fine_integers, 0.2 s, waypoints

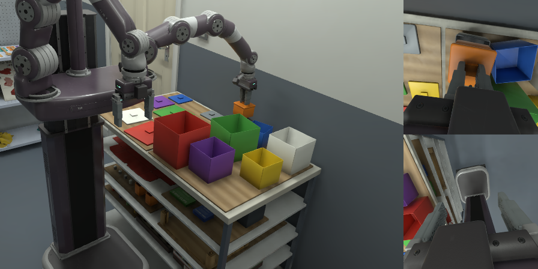R 349 -19 1139, 0 0 -100, 0 -100 0, 94. L 143 742 959, 0 10 -99, 100 -7 -1, 22. Base. Camera 1197 -561 1619, -63 62 -46, 66 74 9
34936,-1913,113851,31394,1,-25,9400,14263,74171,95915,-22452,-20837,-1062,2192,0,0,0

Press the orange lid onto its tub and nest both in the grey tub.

34945,-1887,113840,31406,1,-15,9400,14190,74100,95393,-22590,-20672,-1117,0,-30,-3,0
